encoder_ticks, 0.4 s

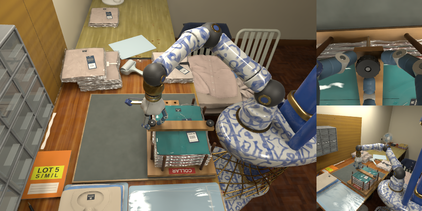R joints 46 63 87 95 117 -85 -6, 539 28 166, 0 0 -100, -59 -81 0, 38, tips 0 -27 146, 23 13 147, -23 13 147. Torso joints 496. Base. Camera 609 549 856, -12 -66 -74, -99 11 5
2566,2760,3037,3129,3381,1080,1976,38,0,-27,146,23,13,147,-23,13,147,496,0,0,2048

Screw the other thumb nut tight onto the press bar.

2564,2826,3106,3126,3320,1013,1404,37,0,-27,147,23,13,147,-23,13,147,493,0,0,2048
